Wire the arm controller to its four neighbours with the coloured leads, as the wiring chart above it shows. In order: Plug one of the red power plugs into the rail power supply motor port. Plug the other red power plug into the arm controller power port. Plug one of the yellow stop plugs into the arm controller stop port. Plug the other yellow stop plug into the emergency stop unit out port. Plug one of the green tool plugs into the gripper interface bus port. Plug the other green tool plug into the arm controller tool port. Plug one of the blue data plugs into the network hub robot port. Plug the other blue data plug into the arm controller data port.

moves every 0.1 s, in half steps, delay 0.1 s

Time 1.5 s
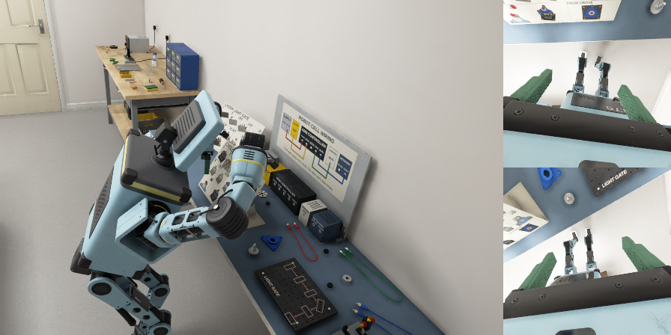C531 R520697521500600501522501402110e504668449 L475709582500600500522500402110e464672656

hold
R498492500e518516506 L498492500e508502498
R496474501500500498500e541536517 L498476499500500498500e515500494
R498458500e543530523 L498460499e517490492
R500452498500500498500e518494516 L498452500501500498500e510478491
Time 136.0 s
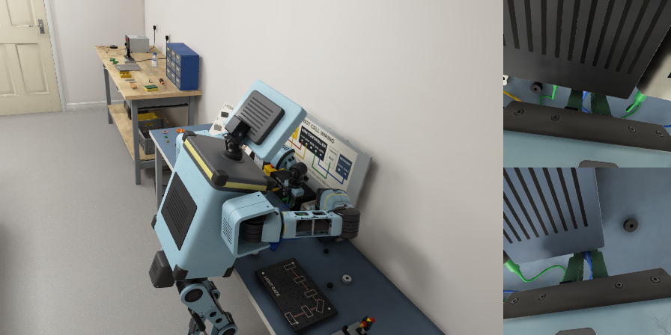C531 R610779569499600499547500412014e610700497 L585778617498600500547500412013e525702658

R518500508 L518502508
hold
hold
R507500502 L506500501
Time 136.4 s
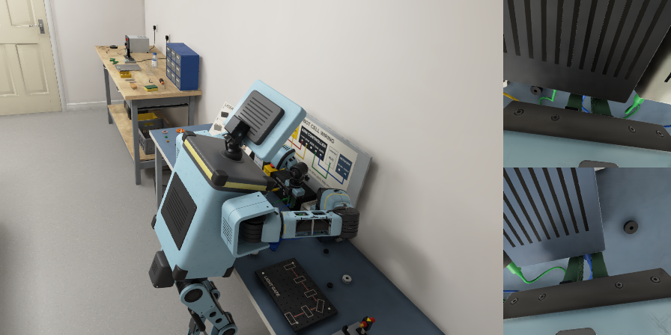C531 R610779570499600499547500412014e610700497 L586778617499600500547500412013e525702658

R497500497 L500500498
R495500495 L497500497
hold
hold
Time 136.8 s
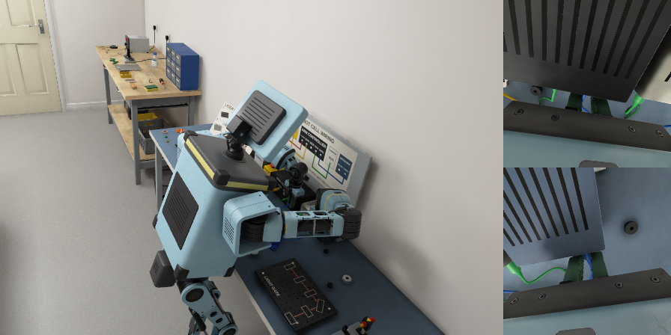C531 R610779570500600500547500412014e610700496 L586778617500600500547500412013e525702659

R500500498498500500517 L500500498500500500517
L502500500
R501500498
R502494500 L502494501
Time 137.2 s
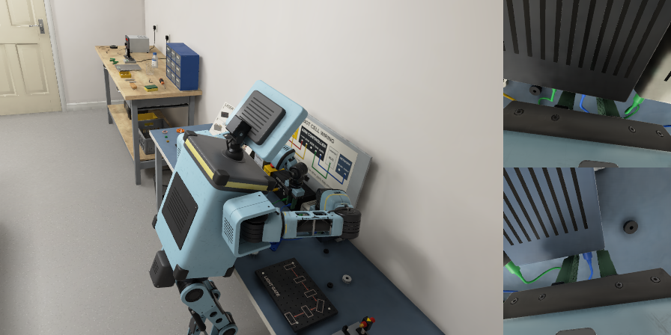C531 R610779569500600500547500412031e610700496 L586778617500600500547500412030e525702659

R498466499 L498466499
R490434494 L489436497
R482422486e499452478 L478422493
R474428478 L468428493
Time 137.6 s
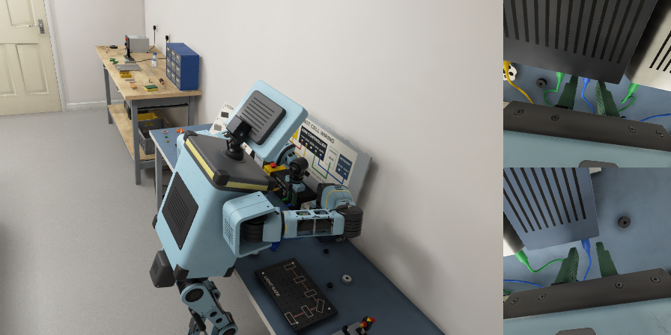C531 R609769569500600500547500412031e610696494 L584769616500600500547500412030e523698660

R471430472500500502500 L459430493
R469434466500500502539 L455434492500500500540
R470432460 L453432495e467458516
R471430456 L452432495e466458514
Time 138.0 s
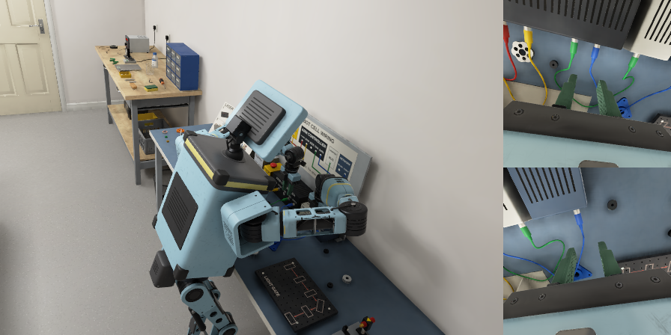C531 R603754562500600500547500412045e610688487 L575754615501600500547500412042e517690663

R473430455 L452430495499500502500e464462515
R473432455 L454432497
R473432455498502500500e487466454 L454432497
R475434457e483462457 L456436496500502500500
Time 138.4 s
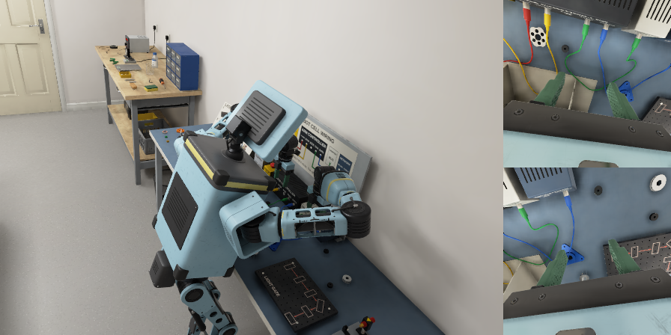C531 R597740552500600500547500412070e608680477 L565739614500600500546500411070e510682667

R483458473 L470460497
R494488491500500502500 L490488500
hold
hold
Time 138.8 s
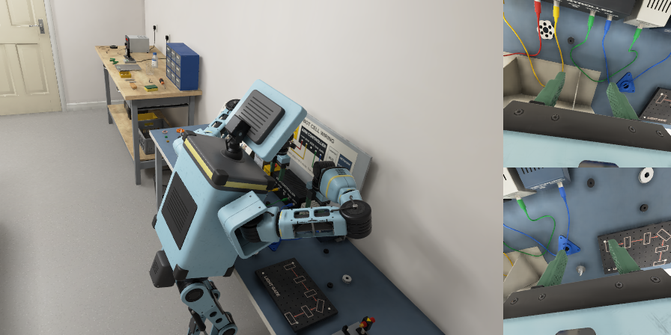C531 R594732547500600500546500411070e606675471 L560733614500600500546500411070e505678668

hold
hold
R498498500 L498500499
L500500498
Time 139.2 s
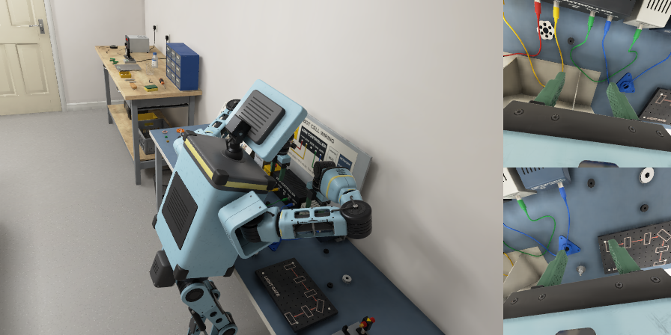C531 R594732547500600500546500411070e606676471 L560732614500600500546500411070e505678668

hold
hold
hold
hold
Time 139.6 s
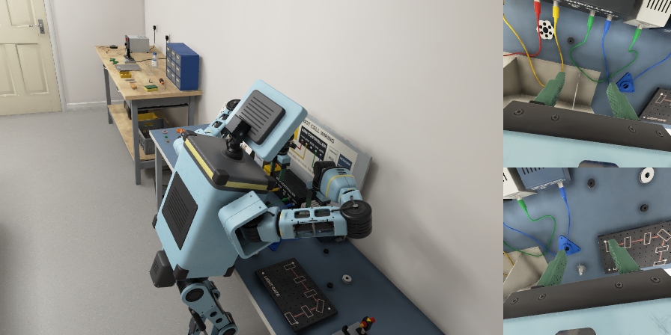C531 R594732547500600500546500411070e606675471 L560732614500600500546500411070e505678668

hold
hold
hold
hold
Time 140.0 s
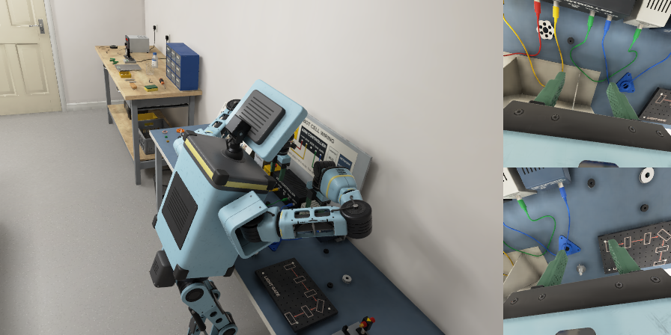C531 R594732547500600500546500411070e606675471 L560732614500600500546500411070e505678668

done
